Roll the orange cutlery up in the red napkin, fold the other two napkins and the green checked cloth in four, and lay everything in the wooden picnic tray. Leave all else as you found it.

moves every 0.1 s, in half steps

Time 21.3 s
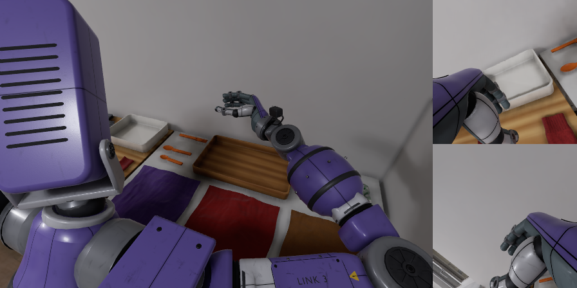C536 R500571395407502537536490593045t515517624i521576626m504577625r488577622e557587285 L371624442509599496477498403036t515479624i521428625m504428625r488427622e321588358

L517530510496498495500
L525528513498500494500e508492514
L532526515498502494500e510488520
L537524515498504496500e513482525
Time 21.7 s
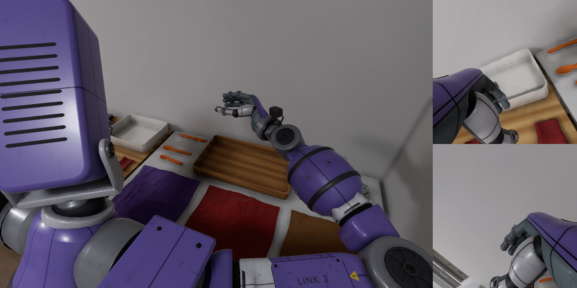C536 R500571395407502537536490593045t515517624i521576626m504577625r488577622e557586285 L377629445513599493476497403036t515479624i521428625m504428625r488427622e323586361

L541520515499506498500
L548516517499506498500
L550510516499506498500
L550506516502508499500
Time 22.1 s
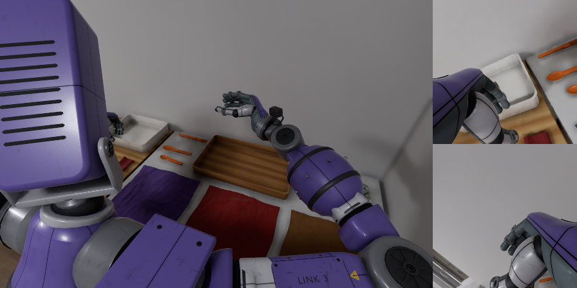C536 R500571395407502537536490593045t515517624i521576626m504577625r488577622e557586285 L387632449513599492472496404036t515479624i521428625m504428625r488427622e328582368

L550502516503508503500
L550498516504510505500
L547494515504510505500
L542492513504508505500
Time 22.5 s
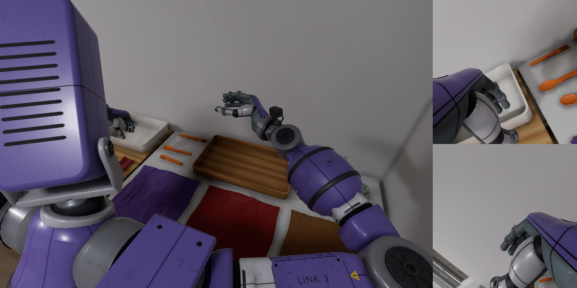C536 R500571395407502537536490593045t515517624i521576626m504577625r488577622e557586285 L398632452510599494465498406036t515479624i521428625m504428625r488427622e334578375

L540490512504506505500
L538488512505506507500
L531488511505506507500
L526486511505506507500
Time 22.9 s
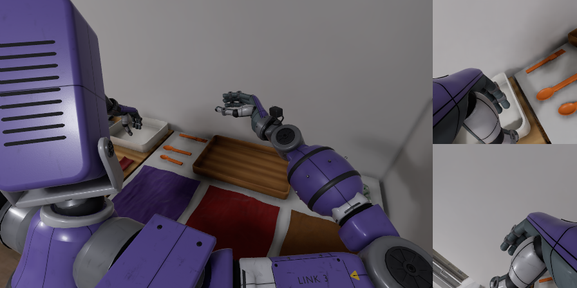C536 R500571395407502537536490593045t515517624i521576626m504577625r488577622e557586285 L405630454505600497461499408036t515479624i521428625m504428625r488427622e339575380

L521488509504504505500
L516490506504504505500
L513490505504502505500
L510492504503502503500
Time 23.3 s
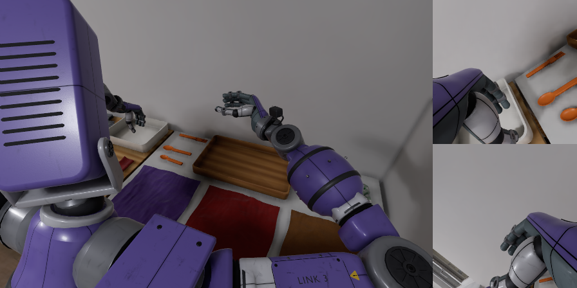C536 R500571395407502537536490593045t515517624i521576626m504577625r488577622e557586285 L408627456501600500459500409036t515479624i521428625m504428625r488427622e342573383

L508496503501502502500
hold
hold
hold
hold
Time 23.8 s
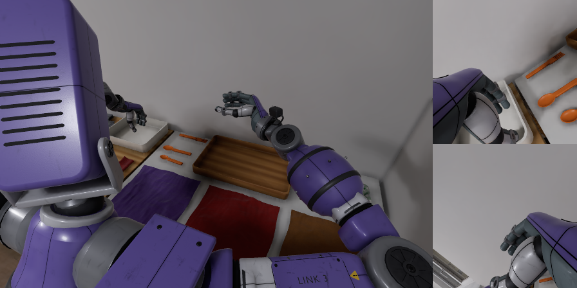C536 R500571395407502537536490593045t515517624i521576626m504577625r488577622e557586285 L409627456501600500458500409036t515479624i521428625m504428625r488427622e343573383

R501496502498500505500
R504490505493500518500
R510482509488502533500
R516476513483502548500 L500498500
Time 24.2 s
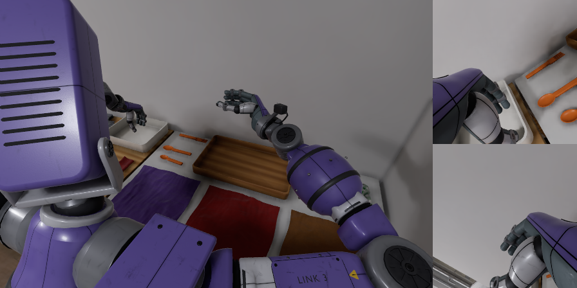C536 R502567396408488538538502593045t515517624i521576626m504577625r488577622e557587285 L409627456501600500458500409036t515479624i521428625m504428625r488427622e343573383

R522472517478502561500
R531470522473500574500
R539472527467500587500
R550480531463500598500
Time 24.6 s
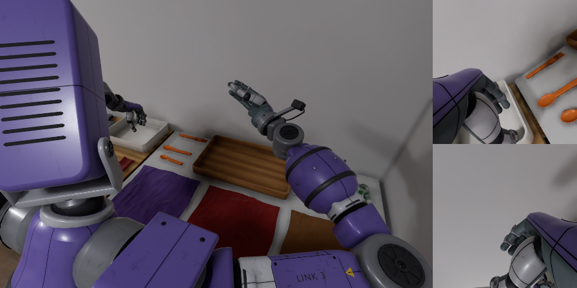C536 R510560402428447545524542587045t515517624i521576626m504577625r488577622e557590288 L409627456501600500458500409036t515479624i521428625m504428625r488427622e343573383

R560490535459498608500
R566506538454498619500
R566524538452496624500
R563544536451496631500
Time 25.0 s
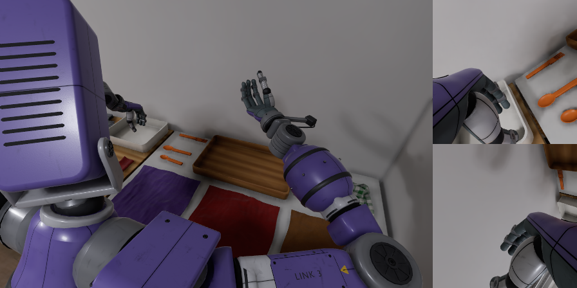C536 R526562411488427567469567568045t515517624i521576626m504577625r488577622e557594291 L409627456501600500458500409036t515479624i521428625m504428625r488427622e343573383

R555560533452496633500e495534513
R542574528448494635500e493536514
R528584521448494635500e493532509
R517582510449496627500e494522507 L500500500
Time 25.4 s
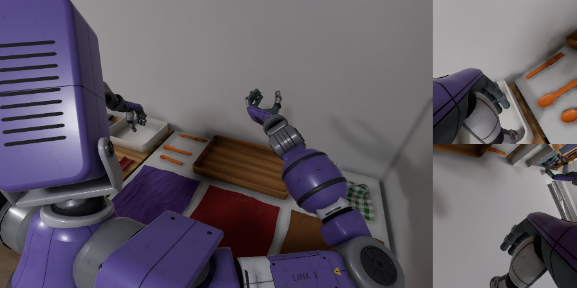C536 R537580417540474588415527546045t515517624i521576626m504577625r488577622e555600293 L409627456501600500458500409036t515479624i521428625m504428625r488427622e343573383

R508578499446500625500
R497564488446502614500
R486554482448504604500
R475544478451504594500
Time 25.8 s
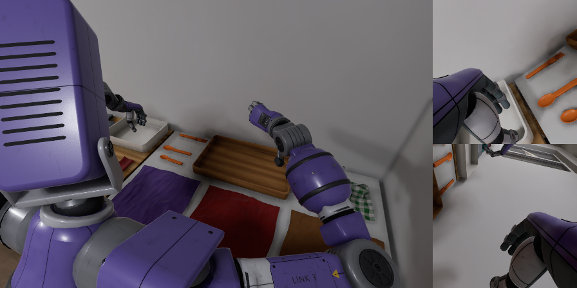C536 R535596414535542584417471549045t515517624i521576626m504577625r488577622e555602294 L409627456501600500458500409036t515479624i521428625m504428625r488427622e343573383

R470532476456502581500
R470522476463500567500
R474514479470500554500
R480508483479500537500
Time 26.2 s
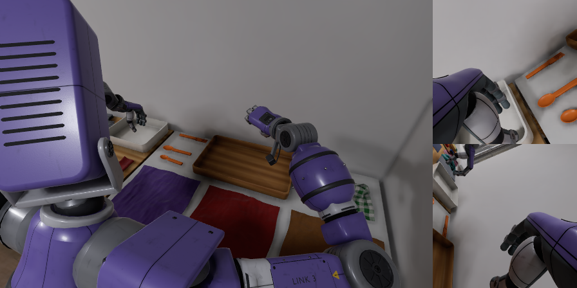C536 R528601408507572569437450559045t515517624i521576626m504577625r488577622e555603294 L409627456501600500458500409036t515479624i521428625m504428625r488427622e343573383

R486504488486500523500
R493502494494500511500
hold
hold
R502500499
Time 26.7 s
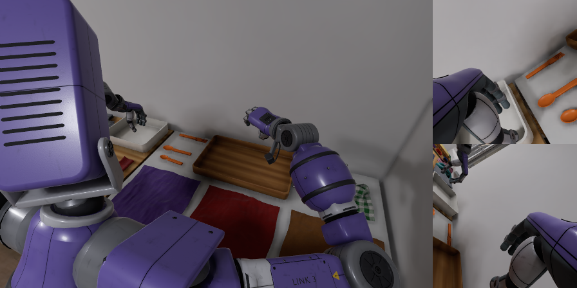C536 R526602407502576566441448561045t515517624i521576626m504577625r488577622e555603294 L409627456501600500458500409036t515479624i521428625m504428625r488427622e343573383

R502500495497498499500 L497500497
R504502490496496500500 L495498493
R509506481491494499500 L490498487
R515512470487492499500 L484496478
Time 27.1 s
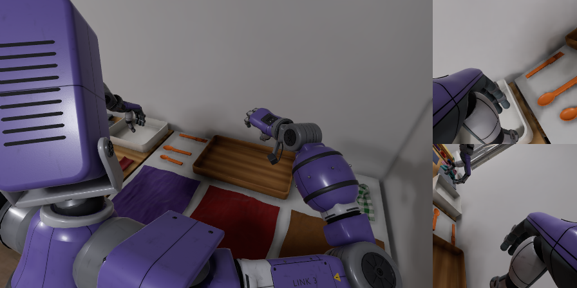C536 R527603405500578563439451562045t515517624i521576626m504577625r488577622e555602293 L408627455501600500458500409036t515479624i521428625m504428625r488427622e342573382

R520514459481490497500 L479496472
R522516454479488496500 L475494467501500502500
R524516449477486497500 L472494464
R525518446475486497500 L472494464
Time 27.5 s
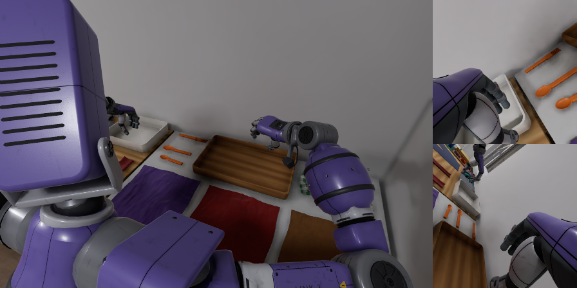C536 R532607394497586550432461563045t515517624i521576626m504577625r488577622e556600288 L402625448500600501458501409036t515479624i521428625m504428625r488427622e335575376

R525520446474486496500 L474494463
R525520446474488496500 L474494463
R523520447474488496500 L472494464
R525520446472488496500 L471494462
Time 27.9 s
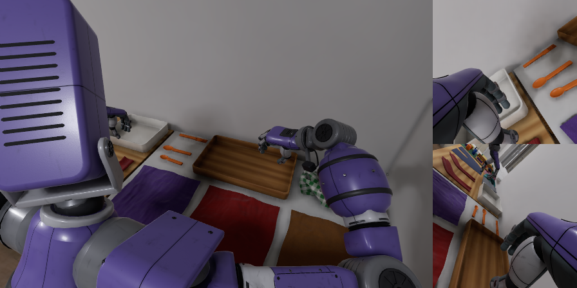C536 R537611382496594533425475562045t515517624i521576626m504577625r488577622e556598285 L397624440500600501458501409036t515479624i521428625m504428625r488427622e329579369

R525520446472490496500 L471494462
R526520448474490494500 L474494463
R522520449475490493500 L475494465
R521520452476492495500 L475494467
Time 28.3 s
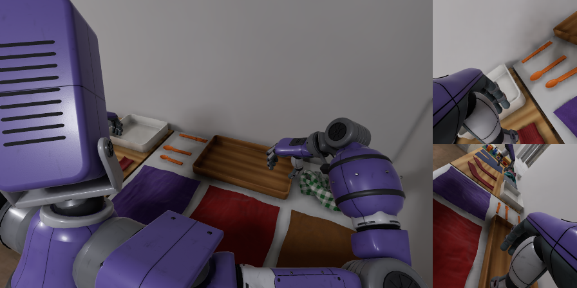C536 R542616369497599514420489559045t515517624i521576626m504577625r488577622e557596283 L391623432500600501458501409036t515479624i521428625m504428625r488427622e323584361

R519516457479494496500 L477496471
R516512465483496496500 L482496477
R510508478488498496500 L489498485
R505506487493498499500 L494498490
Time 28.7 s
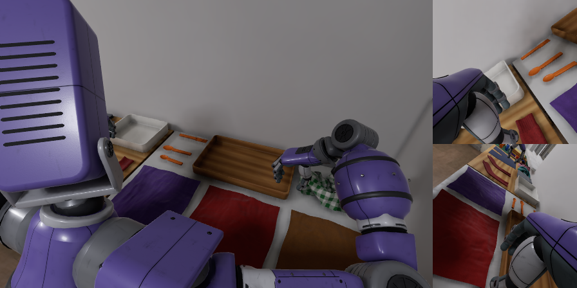C536 R546618361500600502418499557045t515517624i521576626m504577625r488577622e557595282 L387622427500600501458501409036t515479624i521428625m504428625r488427622e321589356

R502504495496498500500
hold
hold
hold
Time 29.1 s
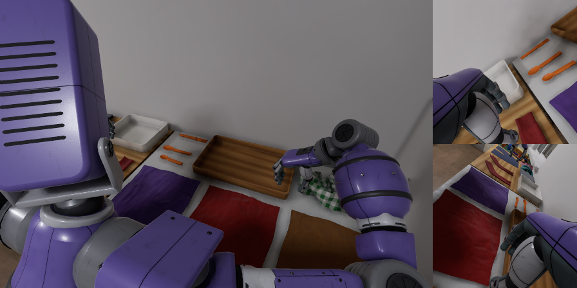C536 R546619361500600500417500556045t515517624i521576626m504577625r488577622e557595282 L386622426500600500458500409036t515479624i521428625m504428625r488427622e320589356

hold
hold
Re499500498 Le502514504
hold
Le503518503
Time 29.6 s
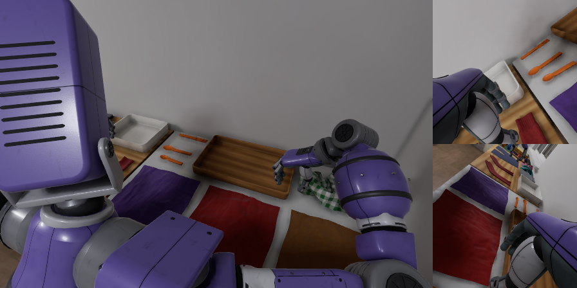C536 R546619361500600500417500556045t515517624i521576626m504577625r488577622e557595282 L386622426500600500458500409036t515479624i521428625m504428625r488427622e321591356

Le503520503
Le503526503
Le507528506
Le510534509
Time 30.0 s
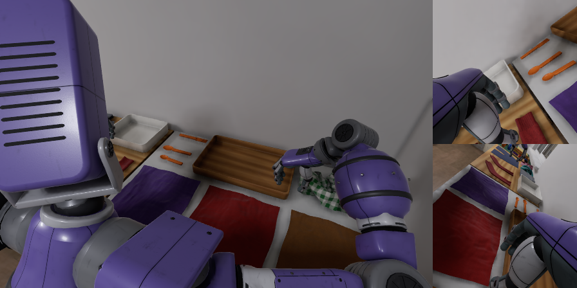C536 R546619361500600500417500556045t515517624i521576626m504577625r488577622e557595282 L386622426500600500458500409036t515479624i521428625m504428625r488427622e322596357

Le509536507
L498500501500498500500e515546511
Le521554513
L500500500e528560516
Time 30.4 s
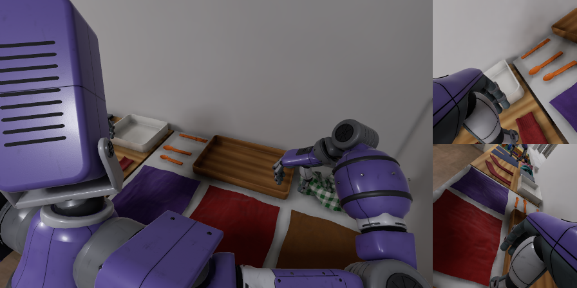C536 R546619361500600500417500556045t515517624i521576626m504577625r488577622e557595282 L386622426500600500459500409036t515479624i521428625m504428625r488427622e325606360

Le536562519
Le541564520
Le549564523
Le548554521
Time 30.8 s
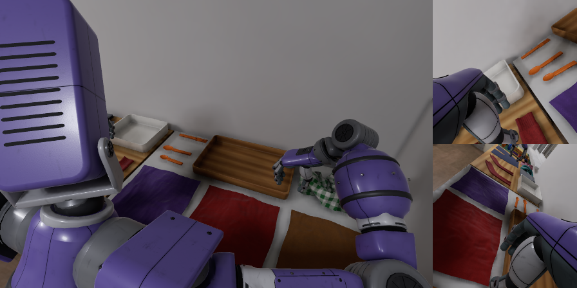C536 R546619361500600500417500556045t515517624i521576626m504577625r488577622e557595282 L386622426500600500459500409036t515479624i521428625m504428625r488427622e334620364

hold
hold
hold
hold
L508502503t500501500i500498500m500498500r500498500
